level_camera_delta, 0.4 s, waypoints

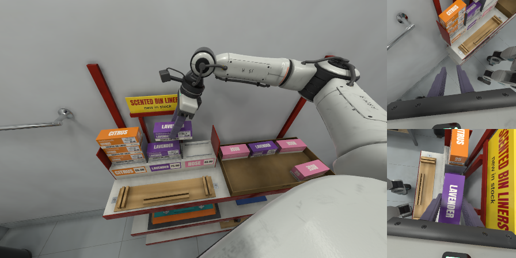R -78 327 370, -40 92 2, -8 -6 99, 53. L -449 211 98, 18 91 38, 90 0 -44, 30. Base. Head -30 41. Camera 566, 0 66 75, 100 0 0

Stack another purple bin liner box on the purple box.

R449503499500494501495 L500500500500500500500 B500500500 E501500
